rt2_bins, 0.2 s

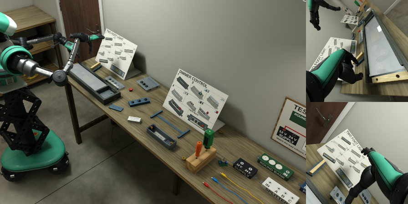R 597 -279 1162, 35 -3 -94, 88 35 32, 96, tips 15 -36 106, 21 129 107, 4 130 108, -13 131 104, -30 123 86. L 547 -36 989, 32 -16 -94, -24 94 -24, 20, tips 15 -22 124, 15 -71 125, 6 -44 74, -10 -40 66, -21 -39 60. Base. Camera -469 -2042 2232, 54 57 -62, 73 -68 2

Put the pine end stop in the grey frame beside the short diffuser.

0 128 128 128 128 128 128 0 128 128 128 128 128 128 128 128 128 128 128 128 128 128 128 128 128 128 128 128 128 201 128 128 128 128 128 128 128 128 128 128 128 128 128 128 128 153 98 127
